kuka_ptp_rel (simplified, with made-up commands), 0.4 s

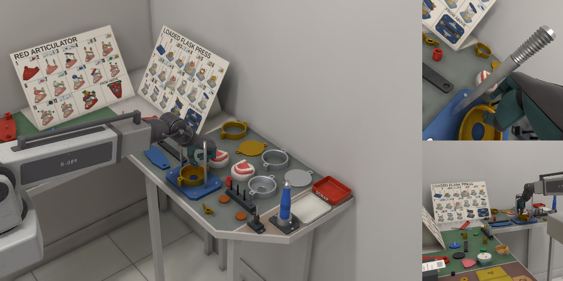R joints -5 80 85 -2 -42 2, 714 74 896, 2 0 -100, 100 7 2, 11, tips 15 26 122, 15 69 123, 7 34 80, -9 31 78, -18 33 71. Torso joints 695. Base. Camera -88 -1186 2029, 45 68 -57, 83 -56 -1

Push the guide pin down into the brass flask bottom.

PTP_REL {A1 0.08, A2 7.14, A3 -10.7, A4 0.19, A5 -7.04, A6 -0.29}
GRIP(7.3)
SET_thumb({thumb_x 0.0, thumb_y 2.0, thumb_z 0.0})
SET_index({index_x -0.5, index_y -3.8, index_z -0.2})
SET_middle({middle_x -0.3, middle_y -1.2, middle_z -2.4})
